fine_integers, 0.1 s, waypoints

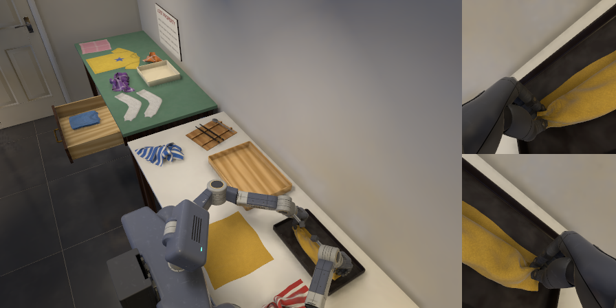R 664 -129 842, -5 0 -100, 100 0 -5, 0, tips 13 40 125, 22 51 126, 3 50 126, -12 47 121, -28 49 109. L 665 124 842, -5 1 -100, -100 0 5, 0, tips 13 -36 124, 23 -48 125, 4 -47 125, -12 -47 122, -28 -85 109. Base. Camera -103 -543 2159, 38 65 -66, 86 -50 0
66410,-12891,84180,-21989,-21978,578,0,1313,3982,12529,2176,5091,12584,274,4970,12610,-1215,4675,12136,-2797,4864,10917,66464,12423,84243,22011,-21967,-617,0,1305,-3551,12412,2257,-4792,12491,366,-4708,12548,-1211,-4650,12197,-2766,-8477,10940,0,0,0

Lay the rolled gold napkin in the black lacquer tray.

67603,-12859,84245,-21519,-21488,1397,0,1726,6121,11662,1969,3778,12024,445,4228,12211,-1215,4669,12137,-2772,4939,10916,67643,12397,84269,21538,-21505,-1437,0,1639,-5143,11899,2016,-3739,12063,445,-4132,12249,-1210,-4725,12196,-2753,-8431,10949,15,-13,-2
